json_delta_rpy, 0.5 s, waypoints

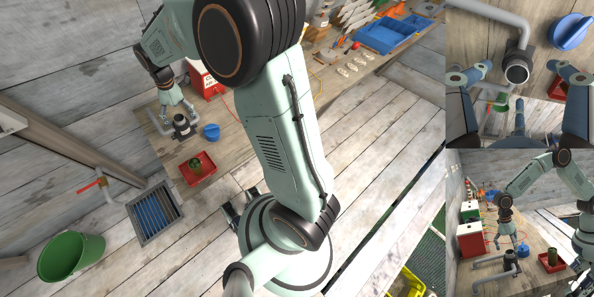R 497 141 143, -1 -2 -100, -99 12 0, 101, tips 0 -60 146, 51 29 147, -50 29 147. Base. Camera 31 180 645, 40 -22 -89, -48 -88 0

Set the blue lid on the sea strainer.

{"arm": {"position": {"x": -64.6, "y": -82.3, "z": 15.3}, "rotation": {"roll": 0.2, "pitch": 0.2, "yaw": -7.2}, "grip": 0.74, "thumb": {"thumb_x": 0.0, "thumb_y": -2.2, "thumb_z": -0.2}, "index": {"index_x": 2.8, "index_y": 1.6, "index_z": -0.4}, "middle": {"middle_x": -2.8, "middle_y": 1.6, "middle_z": -0.4}}, "base": {"forward": -0.1, "left": 0.0, "turn_left": 0.0}}
